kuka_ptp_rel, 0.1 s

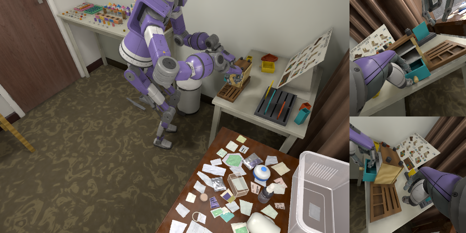R joints 83 64 -80 118 38 -40 42, 500 -162 873, 16 9 -98, 86 49 18, 17, tips 15 31 124, 24 63 125, 6 63 125, -10 40 66. L joints 29 17 -29 116 4 -58 18, 476 39 804, 24 -13 -96, -91 32 -28, 14, tips 14 -33 124, 24 -61 126, 6 -62 125, -10 -42 60. Torso joints 429. Base. Camera 428 -1124 1590, -19 65 -74, 97 24 -3

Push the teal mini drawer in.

R: GRIP(17.3)
L: PTP_REL {A1 0.12, A2 0.00, A3 0.03, A4 0.32, A5 0.09, A6 -0.42, A7 0.00}
L: GRIP(14.2)
L: SET_ring({ring_x 0.0, ring_y 0.2, ring_z 2.3})
